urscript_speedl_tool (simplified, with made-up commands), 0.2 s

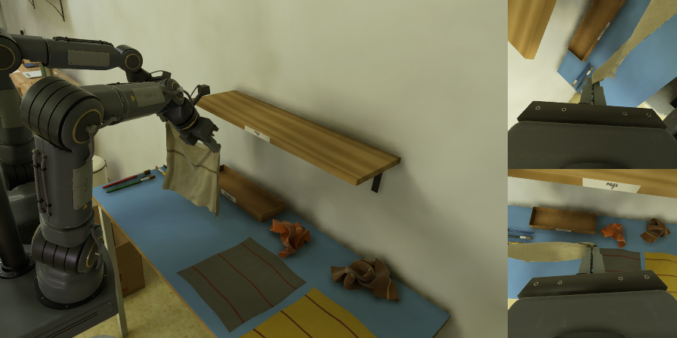R -84 449 940, 49 76 43, 76 -12 -64, 2. L -267 451 1152, 36 88 30, -23 40 -89, 2. Base. Camera 784, 3 48 88, 100 -6 0

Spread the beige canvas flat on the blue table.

right: speedl(in_tool([-0.005, 0.008, 0.005, 0.00, -0.02, 0.04]), a=5)
right: rq_move(255)
left: speedl(in_tool([-0.003, -0.001, 0.002, 0.02, 0.01, 0.05]), a=5)
left: rq_move(254)
set_base([0.000, 0.000, 0.00])
